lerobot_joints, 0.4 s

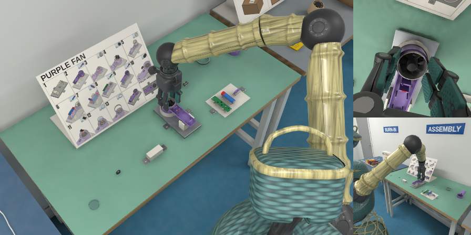R joints 135 21 42 101 -48 -61 35, 731 -61 70, 0 1 -100, 28 -96 -1, 47. Torso joints 428. Base. Camera -123 335 1189, 54 -27 -79, -44 -90 0
{"j1.pos": 135.3, "j2.pos": 20.8, "j3.pos": 42.3, "j4.pos": 101.4, "j5.pos": -48.5, "j6.pos": -61.2, "j7.pos": 35.2, "grip.pos": 42, "t1.pos": 427.5, "forward.pos": 0.0, "left.pos": 0.0, "turn_left.pos": 0.0}

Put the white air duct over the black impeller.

{"j1.pos": 135.3, "j2.pos": 20.9, "j3.pos": 42.2, "j4.pos": 101.4, "j5.pos": -48.5, "j6.pos": -61.2, "j7.pos": 35.2, "grip.pos": 52, "t1.pos": 427.3, "forward.pos": 0.1, "left.pos": 0.0, "turn_left.pos": 0.0}
